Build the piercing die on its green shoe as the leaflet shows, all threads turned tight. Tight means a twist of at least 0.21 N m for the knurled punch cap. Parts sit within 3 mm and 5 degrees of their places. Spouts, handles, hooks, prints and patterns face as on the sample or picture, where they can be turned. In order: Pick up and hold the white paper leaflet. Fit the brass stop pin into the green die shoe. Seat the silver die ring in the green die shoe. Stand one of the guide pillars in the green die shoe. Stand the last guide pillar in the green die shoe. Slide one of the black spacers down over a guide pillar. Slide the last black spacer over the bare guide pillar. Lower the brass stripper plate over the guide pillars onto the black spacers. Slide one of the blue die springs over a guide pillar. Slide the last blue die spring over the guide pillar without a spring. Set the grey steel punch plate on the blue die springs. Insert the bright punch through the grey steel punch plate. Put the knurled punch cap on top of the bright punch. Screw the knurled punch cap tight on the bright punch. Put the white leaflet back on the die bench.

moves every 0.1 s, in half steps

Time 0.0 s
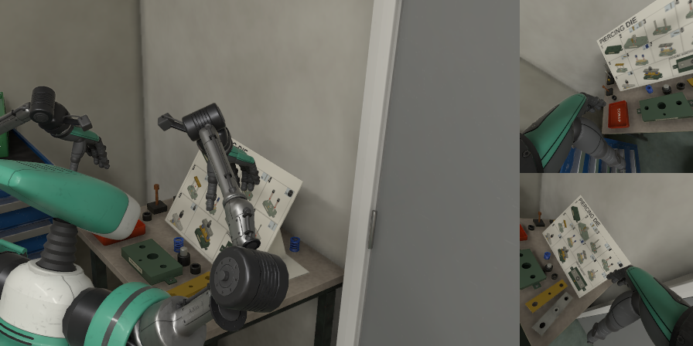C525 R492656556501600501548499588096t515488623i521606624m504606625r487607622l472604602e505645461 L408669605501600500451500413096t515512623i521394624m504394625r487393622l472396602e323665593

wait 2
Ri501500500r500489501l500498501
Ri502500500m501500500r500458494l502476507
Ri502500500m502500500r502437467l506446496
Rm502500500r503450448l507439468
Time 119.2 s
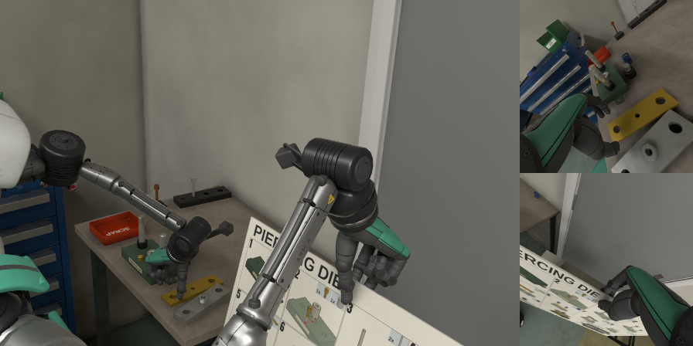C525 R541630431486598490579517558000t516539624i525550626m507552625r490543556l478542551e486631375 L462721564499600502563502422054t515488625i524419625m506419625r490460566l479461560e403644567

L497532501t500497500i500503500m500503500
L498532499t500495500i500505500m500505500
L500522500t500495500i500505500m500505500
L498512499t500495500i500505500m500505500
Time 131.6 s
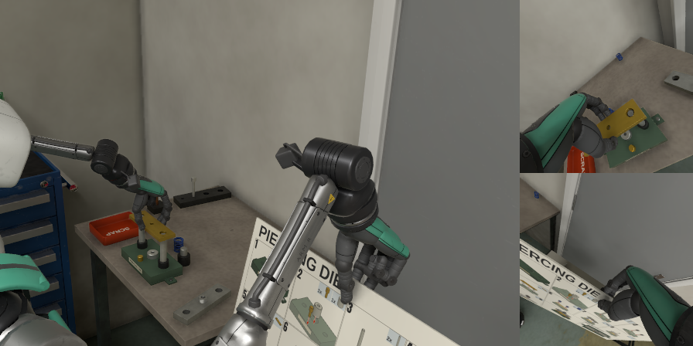C525 R541630431486598489579517558000t517539624i525550626m507551624r490543556l478542551e486631374 L446699601500600503420502440038t515479624i523426625m506426626r490457556l478458551e342636577

hold
L498510499
L498528499
L498540499500502500500
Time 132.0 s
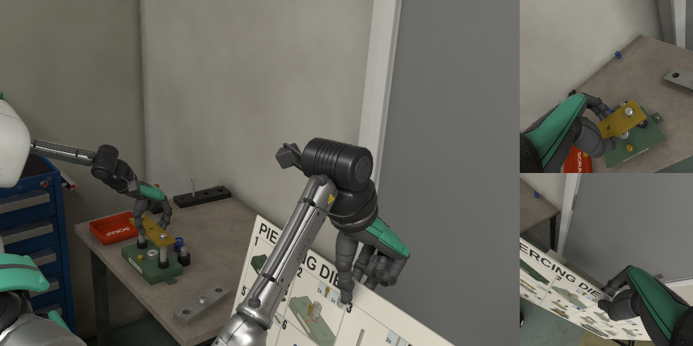C525 R541630431486598490579517558000t517539624i525550626m507551624r490543556l478542551e486631374 L446704601500600503420501440038t515479624i523426625m506426626r490457556l478458551e342637577

L497542501
L497540501
L498536499
L498528499
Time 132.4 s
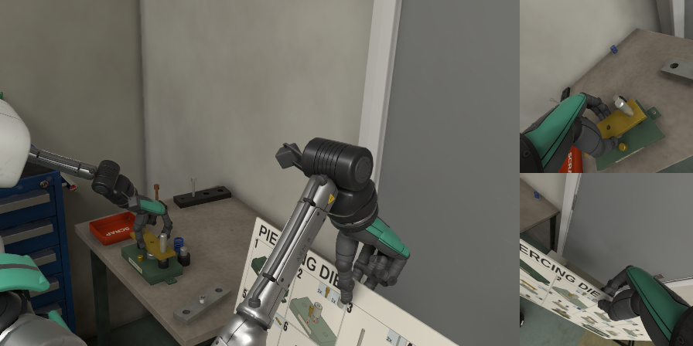C525 R541630431486598489579517558000t517539624i525550626m507551624r490543556l478542551e486631374 L446713601500600503420501441038t515479624i523426625m506426626r490457556l478458551e344639578

Rt508536480 L498518499500502500500
L498510499
L500504500
L500500500
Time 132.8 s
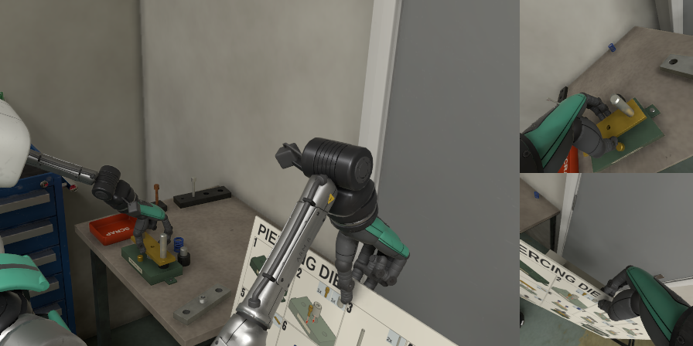C525 R541630431486598490579517558000t516539624i525550626m507551624r490543556l478542551e486631374 L446716601500600503419501441038t515479624i523426625m506426625r490457556l478458551e345639578

L498500499
hold
hold
Lt501485497i500507499m500508498
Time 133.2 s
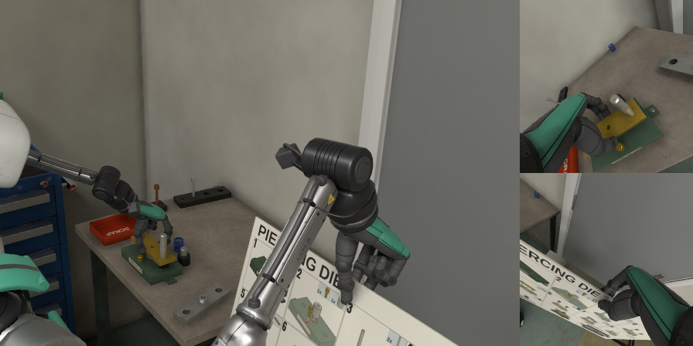C525 R541630431486598490579517558000t516539624i525550626m507551624r490543556l478542551e486631374 L446716601500600503419501441038t515479624i523426625m506426625r490457556l478458551e345639578

L498498499t499500500i500501500m500501500
L498496499t500501500i500499500m500499500
Lt500501500i500498500m500498500
L498496499t500501500i500498500m500498500
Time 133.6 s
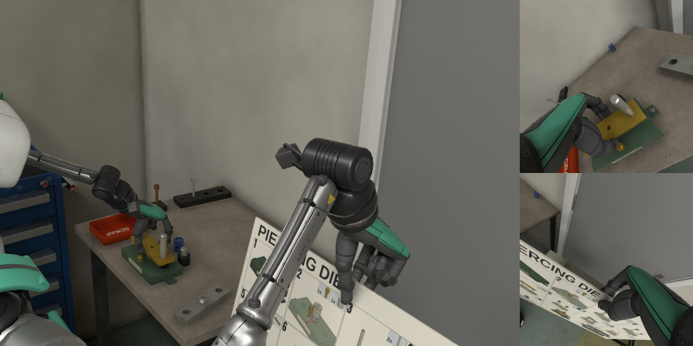C525 R541630431486598490579517558000t516539624i525550626m507551624r490543556l478542551e486631374 L446716601500600503419501441043t515482625i524424625m506424626r490457556l478458551e345639578

Lt500502500i500497500m500497500
Lt500508500i500493500m500493500r500501504l500502502
Lt500506500i500494500m500495500l501503503
Li500497500r500502507l500502505
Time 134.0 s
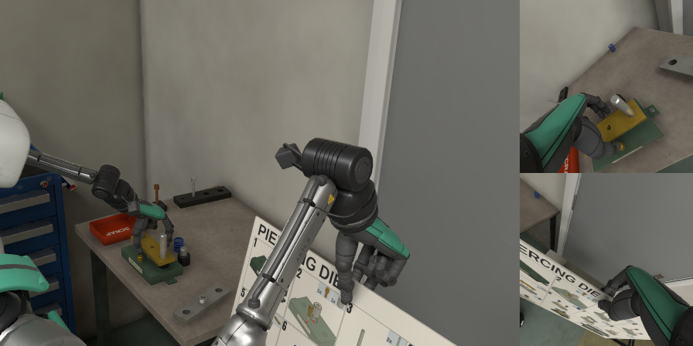C525 R541630431486598490579517558000t516539624i525550626m507551624r490543556l478542551e486631374 L446715601500600503419501441055t514488625i524418625m506418626r490458559l479461554e345639578

hold
Lt501500500r500500503l500500502
Lr500500502l501500502
L499500502r500500502
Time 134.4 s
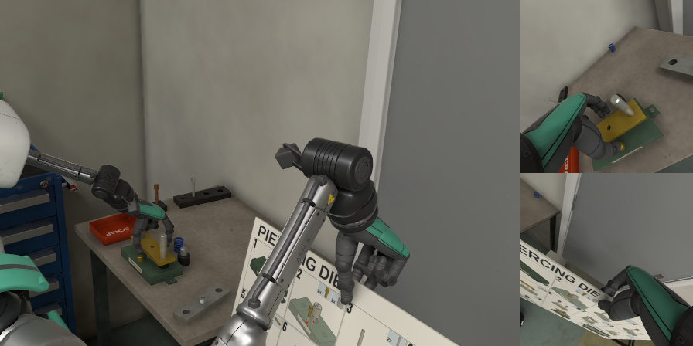C525 R541630431486598490579517558000t516539624i525550626m507551624r490543556l478542551e486631374 L446715601500600503419501441056t515488625i524418625m506418626r490459564l479461557e345639578

hold
Lr500500502l500500502
hold
hold
L499478502
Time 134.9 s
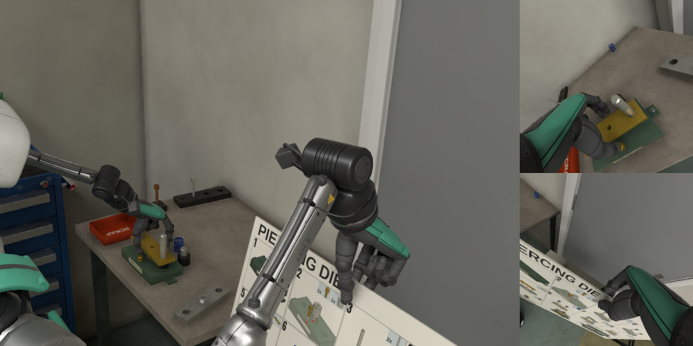C525 R541630431486598490579517558000t516539624i525550626m507551624r490543556l478542551e486631374 L446716601500600503419501441056t515488625i524418625m506418626r490459566l479461559e345639578

L504458506t500497500i500503500m500503500r500501500
L520456529t500492500i500508500m500506500e518480504
L537466554498500499500t500495500i500507500
L551482572t500496500i500505500m500506500
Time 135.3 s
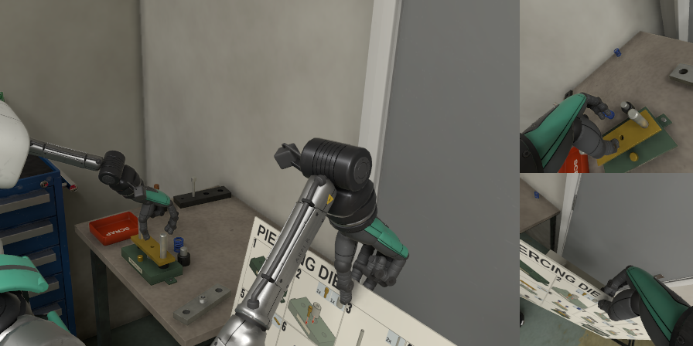C525 R541630430486598490579517558000t516539624i525550626m507551624r490543556l478542551e486632374 L450707607500600502419501441044t515483625i524424625m506423626r490460566l479461559e349636578

L552502574498502499500t500496500i500504500m500505500
L540522558498502499500
L523534537t500497499m500502499
L510532518t500489498i499506499m500506498r500499498l500500498
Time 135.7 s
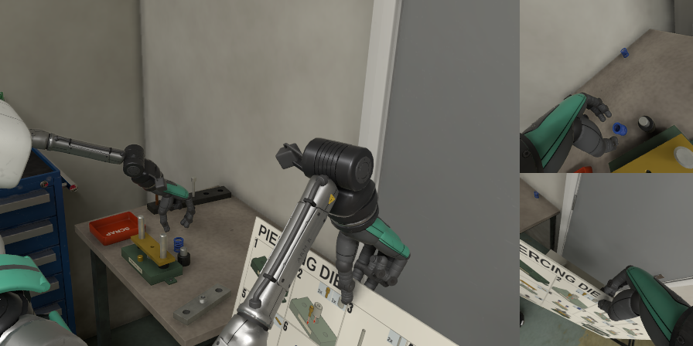C525 R541630431486598490579517558000t516539624i525550626m507551624r490543556l478542551e486631375 L459711619500600501419500442036t515479624i524428625m506428625r490460566l479461559e361637580

L502524505t500499500i500501500m501500500r499500500l501500500
L500512500i500499500l500500501
Lm500497501r500500501l500500501
hold
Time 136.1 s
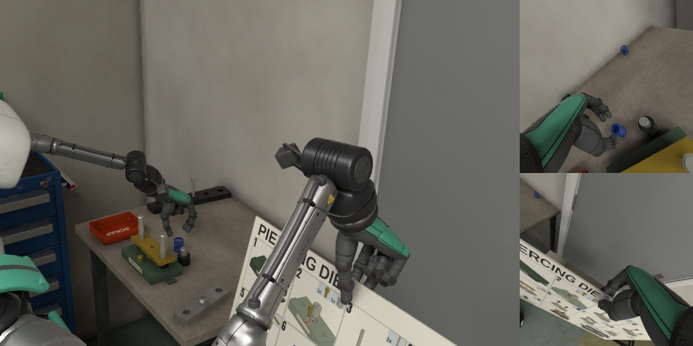C525 R541630431486598490579517558000t516539624i525550626m507551624r490543556l478542551e486631375 L459714620500600501419501442033t515477624i523429625m507429625r490460566l479461559e363639580

L497500501
hold
hold
hold
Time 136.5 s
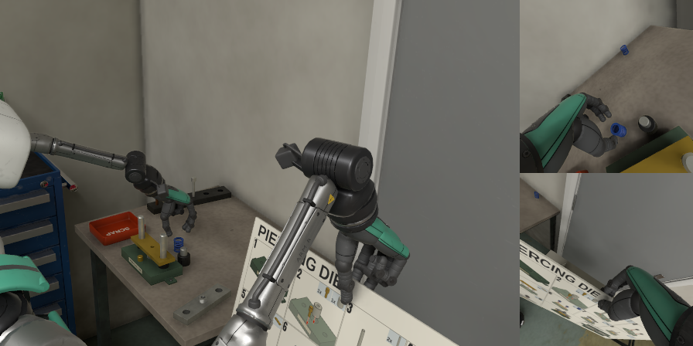C525 R541630431486598490579517558000t516539624i525550626m507551624r490543556l478542551e486631375 L459715620500600501419501442035t515478624i523428625m506428625r490460566l478461560e363639580

L500520500
L500540500t500496500i500502500m500503500e513508500
L500540500t500494500i500504500m500505500e513508500
L500528500t500494500i500504500m500505500e509508500
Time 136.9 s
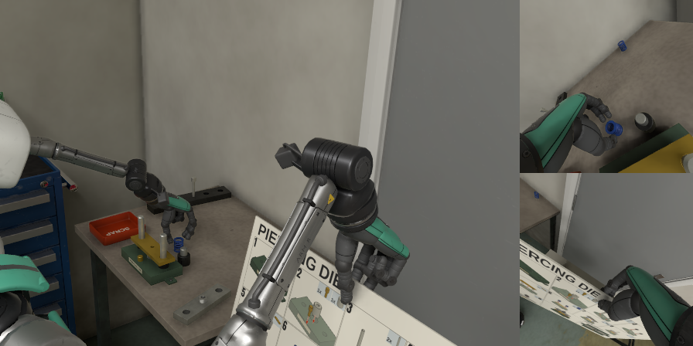C525 R541630431486598490579517558000t516539624i525550626m507551624r490543556l478542551e486631375 L460721620500600501419501442030t515475625i523430625m506431625r490460566l478461560e365640580

L500516500t500495500i500504500m500505500e509504500
Lt500496500i500504500m500505500e504500500
Lt500496500i500504500m500505500
Lt500501500i500502500m500501500
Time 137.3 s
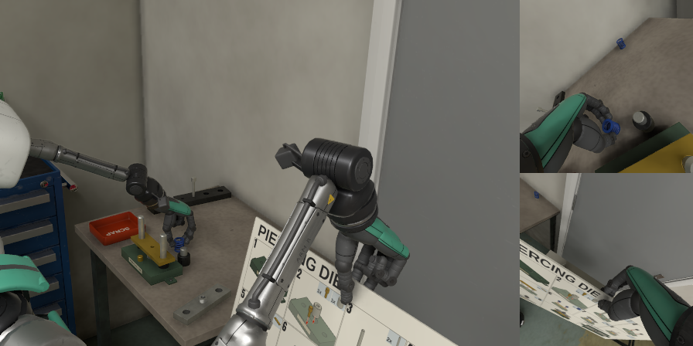C525 R541630431486598490579517558000t516539624i525550626m507551624r490543556l478542551e486631374 L460723620500600501419501442022t515471625i524434625m506436626r490460566l478461560e366641580

Lt500493498i500502499m500503498r500500499
L497500501t501486495i499505498m500506497r500500497l501500498
Lt501481494i499507498m500508497
Lt501483495m500508497r500500497l501499497
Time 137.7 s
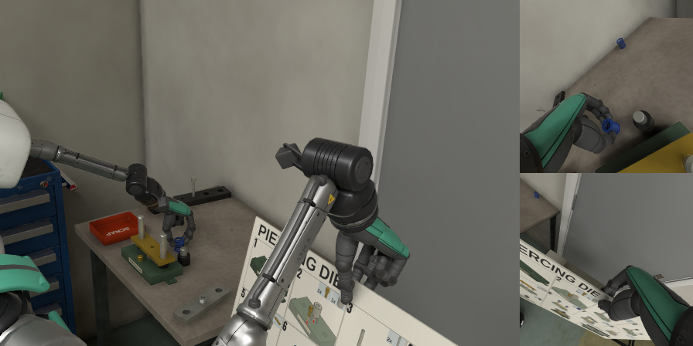C525 R541630431486598490579517558000t516539624i525550626m507551624r490543556l478542551e486631375 L460723620500600501419501442019t516469624i524435625m506436625r490460564l479461558e366641580

Li499508498r500500497
Lr500500497l501500498
Lr500500497l500500498
hold
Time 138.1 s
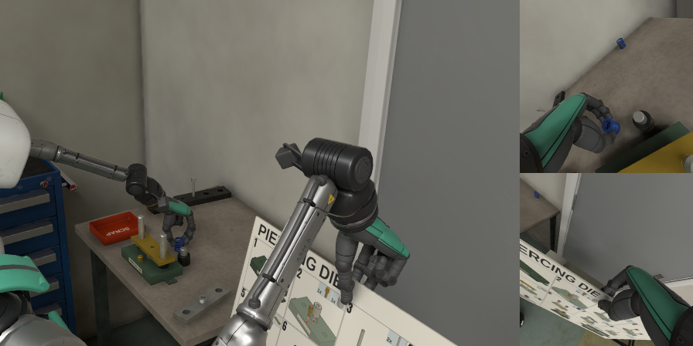C525 R541630431486598490579517558000t516539624i525550626m507551624r490543556l478542551e486631375 L460723620500600501419501442019t516469624i524435625m506436625r490460560l479460555e366641580

L498494499r500500497l500500498
L496476498
L493452497r500499498l500499498
L478428490
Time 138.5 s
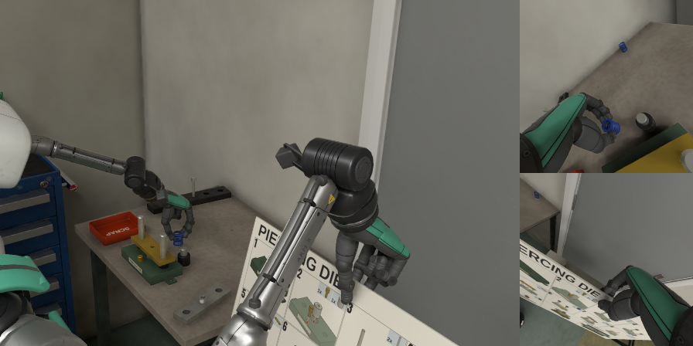C525 R541630431486598490579517558000t516539624i525550626m507551624r490543556l478542551e486631375 L458716620500600501419501442019t516469624i524435625m506436625r491459558l479460553e363639580

L459412483
L446406478502500501500r499499499l500499499
L441408475
L441410475502500501500e425490486
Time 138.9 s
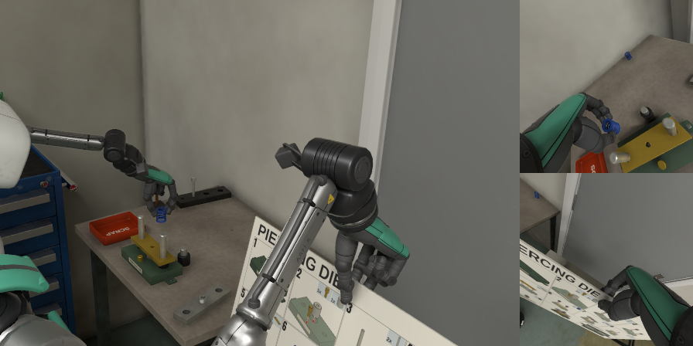C525 R541630431486598490579517559000t516539624i525550626m507551624r490543556l478542551e486631375 L447697615500600503419502442019t516469624i524435625m506436625r490458557l478459552e347635578

L442416478r500499499e433496483
L450438479502500501500e445504486
L457466483e458510487
L474496490e477508494
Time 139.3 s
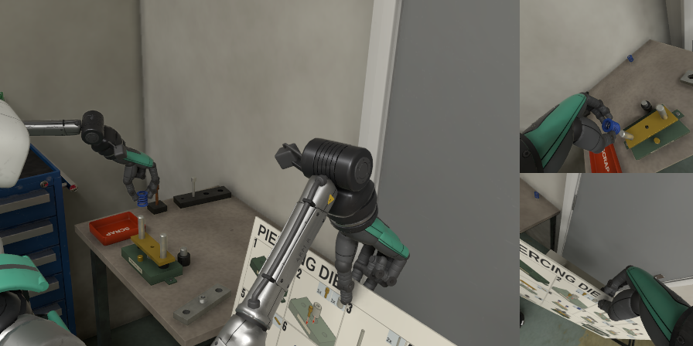C525 R541630431486598490579517558000t516539624i525550626m507551624r490543556l478542551e486631374 L437685611500600504419503441019t516469624i524435625m506436625r490458556l478458551e335636574

L490514498e492504498
L500514500
L500506500
hold
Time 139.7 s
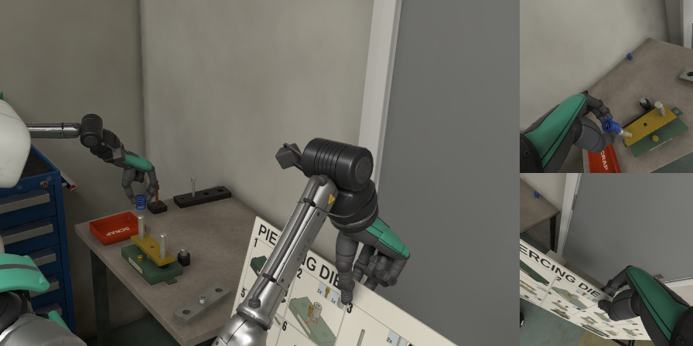C525 R541630431486598490579517558000t516539624i525550626m507551624r490543556l478542551e486631374 L437688611500600504419502441019t516469624i524435625m506436625r490458556l478458551e334637574

hold
hold
hold
hold
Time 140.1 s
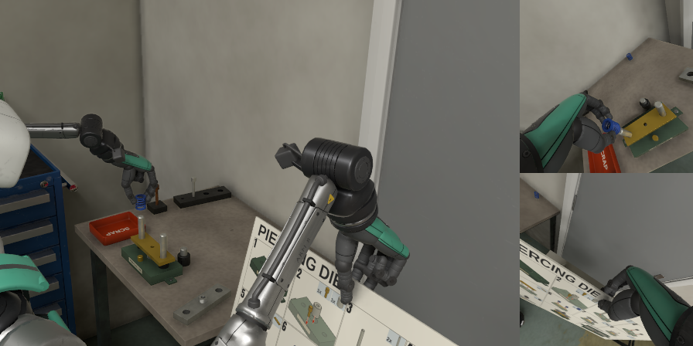C525 R541630431486598490579517558000t516539624i525550626m507551624r490543556l478542551e486631374 L437688611500600504419502441019t516469624i524435625m506436625r490458556l478458551e334637574

L497516501501500498500
L497530503502500496500
L497530503
L497522503
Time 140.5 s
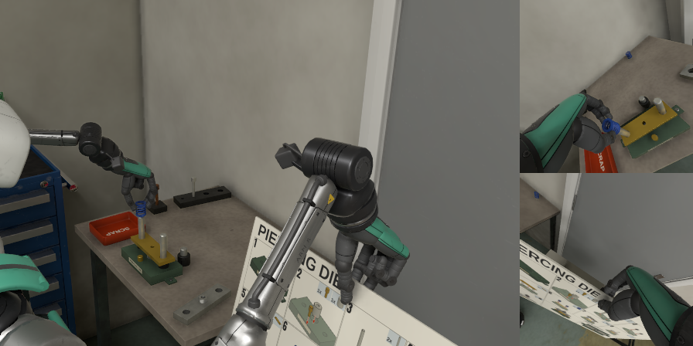C525 R541630431486598490579517558000t516539624i525550626m507551624r490543556l478542551e486631374 L437693612501600505419504442019t516469624i524435625m506436625r490458556l478458551e333638574

L497518501
L497514501
hold
hold
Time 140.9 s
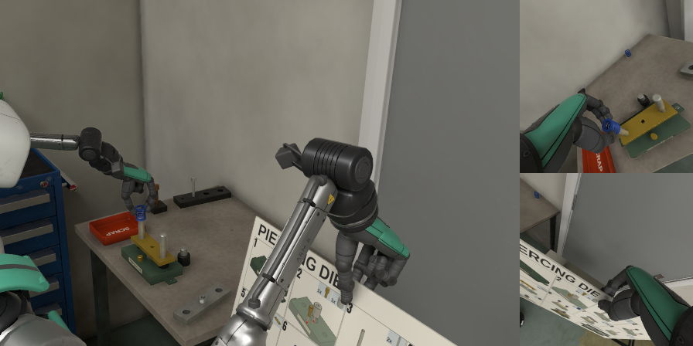C525 R541630431486598490579517558000t516539624i525550626m507551624r490543556l478542551e486631374 L436696612501600505419504442019t516469624i524435625m506436625r490458556l478458551e333638574

hold
L500516500
L500534500
L499544502
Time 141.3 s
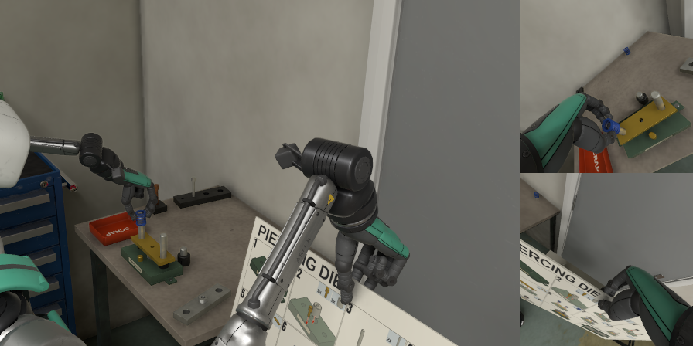C525 R541630431486598490579517558000t516539624i525550626m507551624r490543556l478542551e486631374 L437701612501600504419504441019t516469624i524435625m506436625r490458556l478458551e334639574

L499544502
L499538502
L499532502501500498500
L499522502
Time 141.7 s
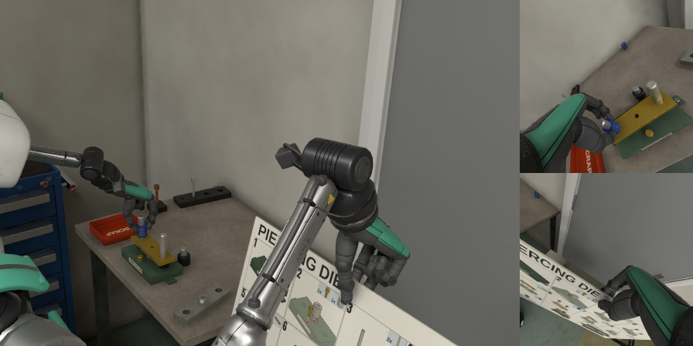C525 R541630431486598490579517558000t516539624i525550626m507551624r490543556l478542551e486631374 L437709612502600505419504442019t516469624i524435625m506436625r490458556l478458551e335640575

L497514501
L498506499
hold
hold
